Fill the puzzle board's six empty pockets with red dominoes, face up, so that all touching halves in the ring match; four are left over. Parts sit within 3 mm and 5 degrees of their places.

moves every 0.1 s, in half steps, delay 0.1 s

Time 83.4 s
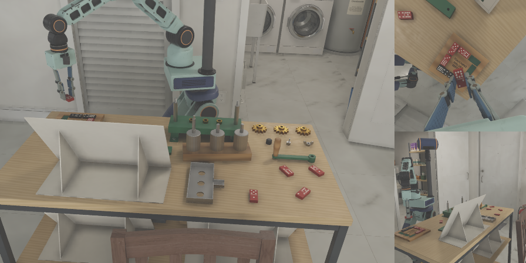C531 R370660586500600501434500425026e431566645

hold
hold
R500502500500498500500
R496516490500488500500
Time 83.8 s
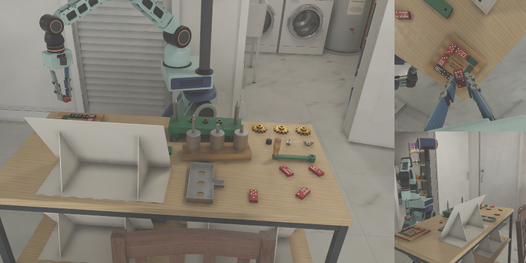C531 R369660584500600500435500424026e428566644

R488534478500474500500
R483552466500460500500
R480564461500448500500
R480570458499442501500
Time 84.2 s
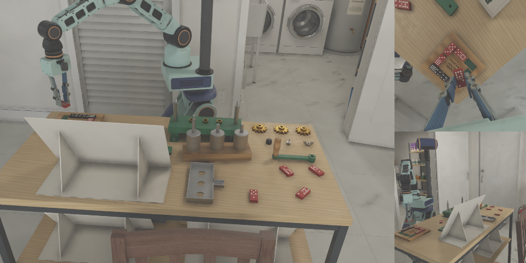C531 R366667580500600501449501414026e425572641

R481570459499444501500
R485560472499458501500
R491548480499470501500
R496524493499484501500
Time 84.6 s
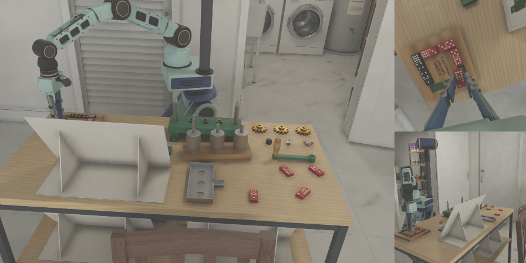C531 R363682572500600501486501401026e418586635

R499508499
hold
hold
R500508497
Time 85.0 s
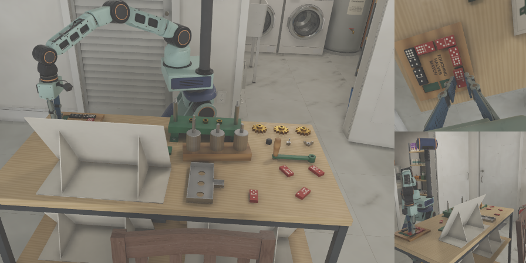C531 R362685571500600500493500400026e417588634

R501514496
R500518497
R499514499500498500500
R500512500
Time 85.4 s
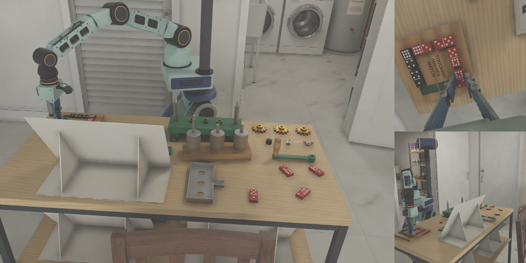C531 R362688571500600500493500400026e417590633

R500510500
hold
R500502500
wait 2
R500500500500500500514
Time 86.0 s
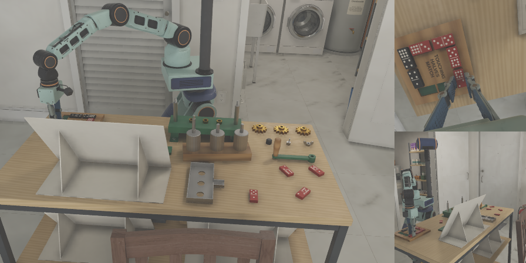C531 R362690571500600500494500400026e417591633

hold
hold
hold
hold
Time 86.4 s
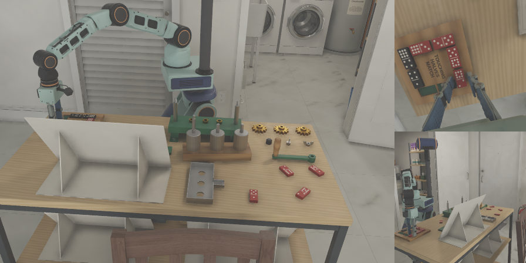C531 R362690571500600500494500400040e417591633

hold
R501478501500498500500
R507452504500492500500
R520428514500474500500
R531418525500458500500
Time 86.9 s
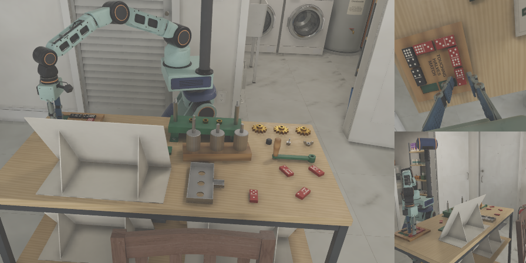C531 R362685571500600500497500400040e418588634

R539414532500450500500
R543420533501450499500
R539434529501460499500
R529452522501474499500
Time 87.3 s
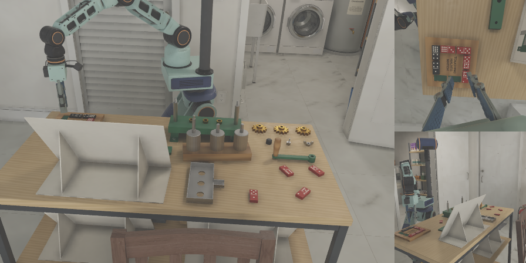C531 R370667577499600499531500405040e423571643

R516474512501486499500
hold
hold
R500502500
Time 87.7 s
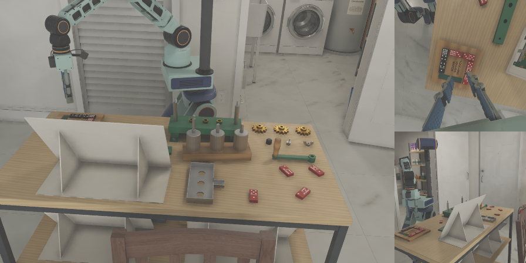C531 R374660580499600499543500410040e426565647

hold
B497500499
B492501497
B485501494
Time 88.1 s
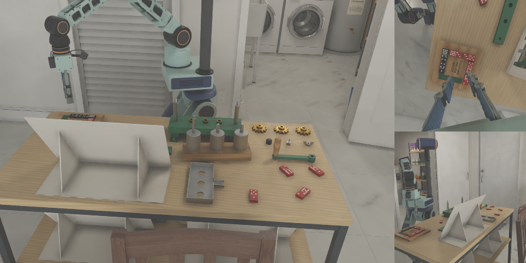C531 R375661580500600500542500409040e427565647

B478501491
B472501489
B466502487
B460503485
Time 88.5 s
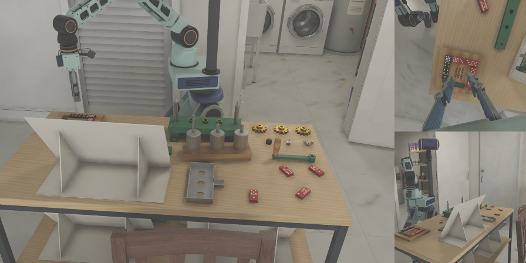C531 R382661585500600500540500408040e434566650

B455503483
B451503481
B446504479
B442504477
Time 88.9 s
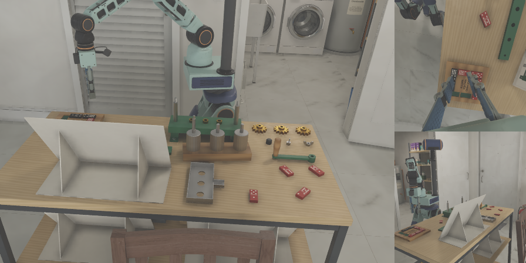C531 R397661594500600500534500406040e451566655

B439504476
B435505475
B432505474
B431505473
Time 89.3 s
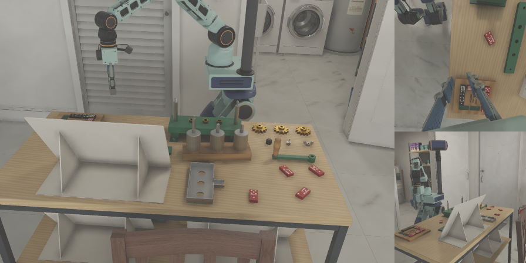C531 R417660604500600500527500404040e475566661

B430505472
B428506471
B427506472
B428506472
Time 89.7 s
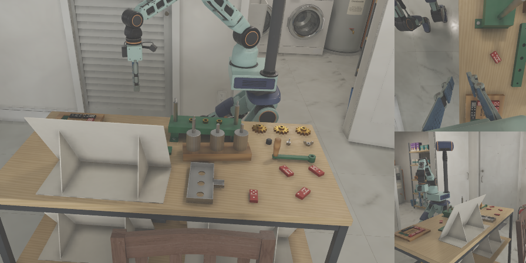C531 R441660614500600500519500402040e504565666

B428505472
B429505472
B431505473
B434505474
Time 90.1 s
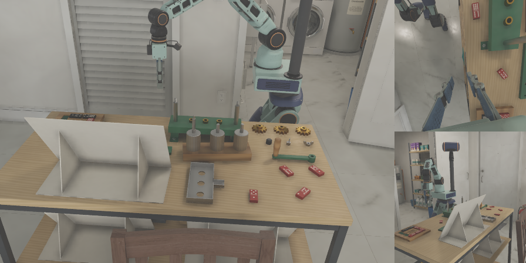C531 R466660622500600500511500401040e533565668

B437505475
B440504476
B443504478
B448504480
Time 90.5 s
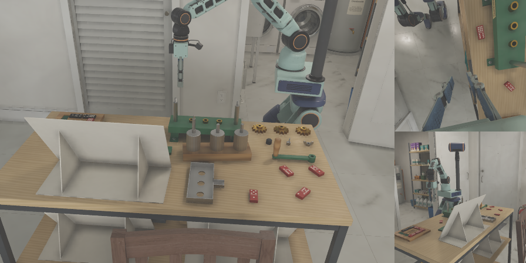C531 R488660627500600500503500400040e559565668

B452503481
B456503483
B463502486
B468502487
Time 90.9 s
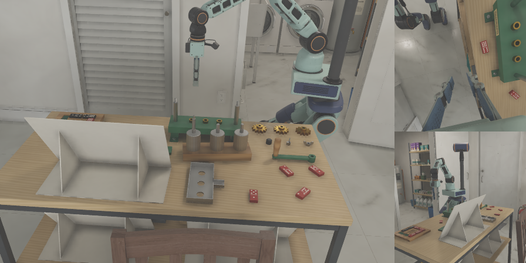C531 R505660629500600500498500400040e579565667

B474501490
B480501492
B487501495
B493501497
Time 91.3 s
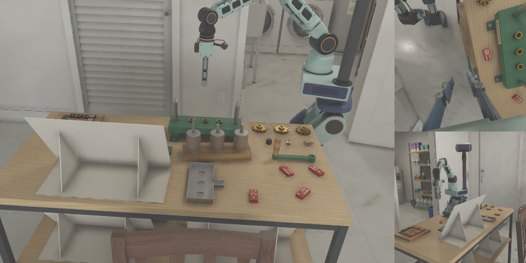C531 R514660630500600500495500400040e590565666

B495501499
B489503500
B478506501
B466509502
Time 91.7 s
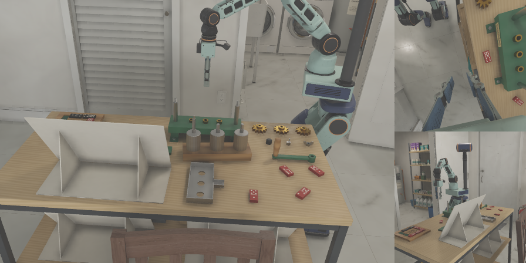C531 R517661629500600500494500400040e593566664

B456512502
B447514502
B441515502
B438516502
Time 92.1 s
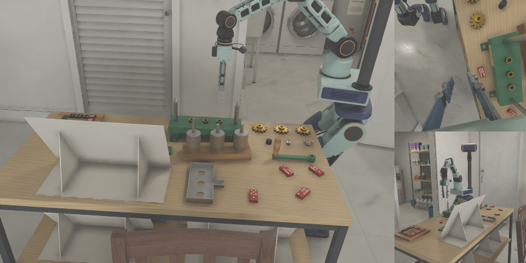C531 R535661617500600500495500400040e609566654

B438517502
B438517502
B443516502
B449514502
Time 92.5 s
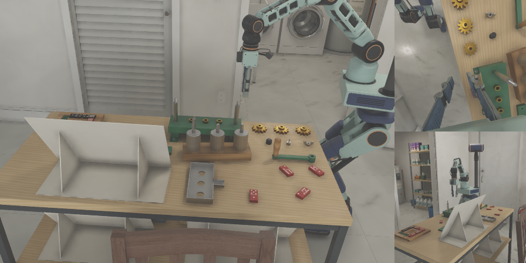C531 R559660602500600500496500400040e633565639

B455512502
B465509501
B476506501
B488503500
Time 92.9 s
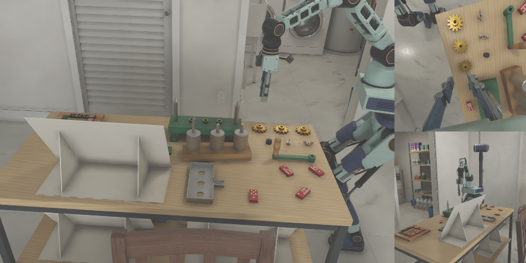C531 R576660592500600500496500400040e651565629

B498503502
B502506507
B502512514
B502518521
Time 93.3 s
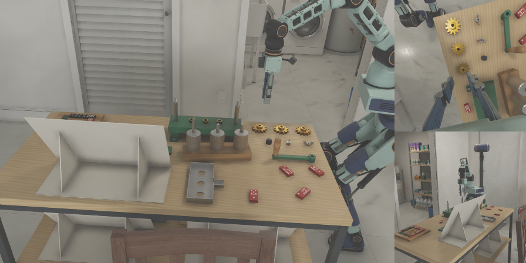C531 R577660588500600500498500400040e653565626

B502523528
B502528533
B502531536
B503534540
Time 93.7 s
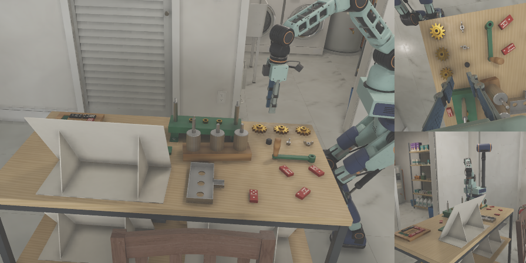C531 R578660565500600500506500400040e651565611

B503535542
B503535543
B503535541
B504533539
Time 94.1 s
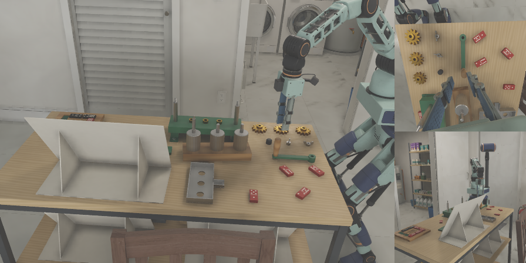C531 R584660531500600500519500402040e650566587

B503530536
B503527533
B502523528
B502518521
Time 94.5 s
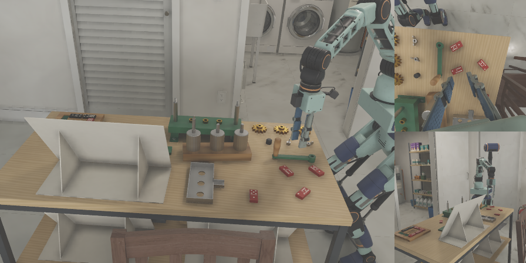C531 R591660505500600500529500404040e652566566

B502512515
B501506508
hold
hold
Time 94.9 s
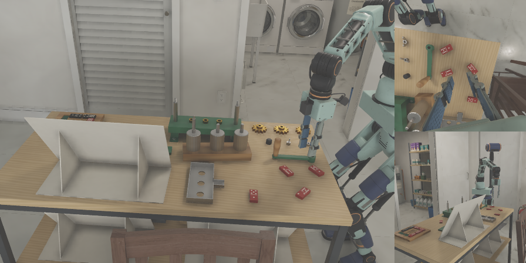C531 R595661495500600500533500406040e653566557

hold
hold
R500504497500498500500
R498526482500486500500
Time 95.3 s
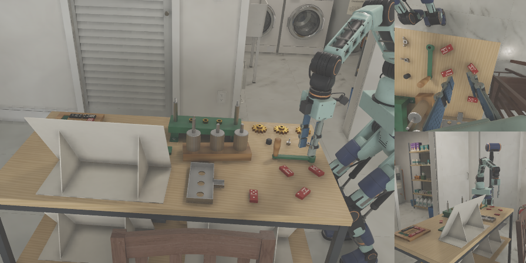C531 R595660496500600500533500406040e653565558

R498552462500472500500
R495578445500458500500
R495590436500450500500
R495586448500456500500
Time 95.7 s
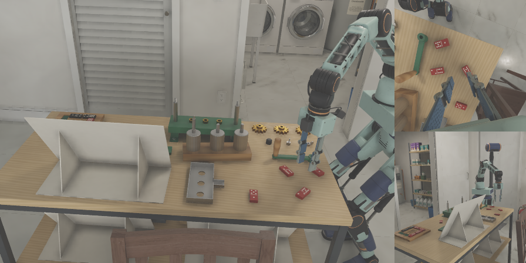C531 R594673487500600500555500417040e649573552

R497570466499468501500
R500538483499482501500
hold
R500500500
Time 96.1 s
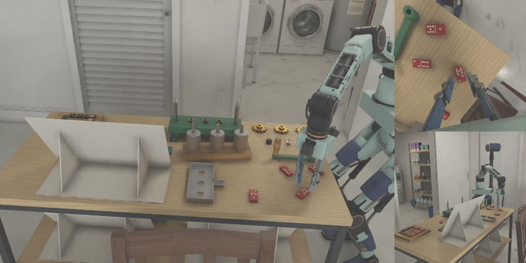C531 R593686480501600501571500430040e644586545

hold
hold
hold
R500516500
R500530500
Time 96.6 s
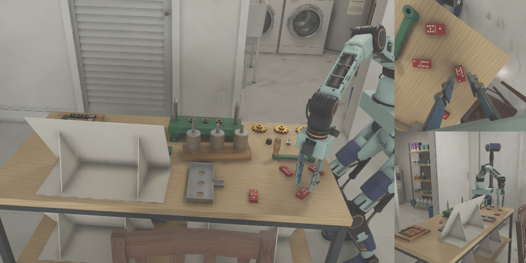C531 R593686480500600500571500429040e645585546

R500534500
R500526500
R500516500
R500510500
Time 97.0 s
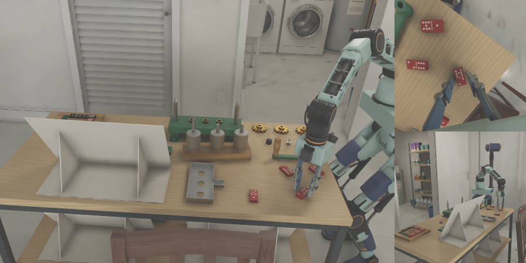C531 R593692480500600500571500429040e643588545

hold
hold
R500500500500500500460
hold
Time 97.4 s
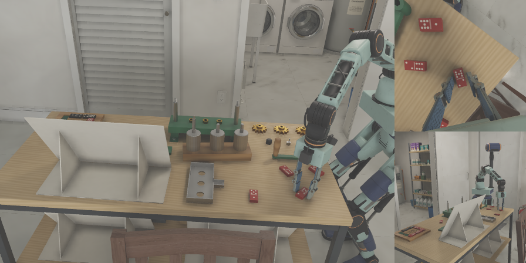C531 R593693480500600500571500429040e643589544

hold
hold
hold
hold
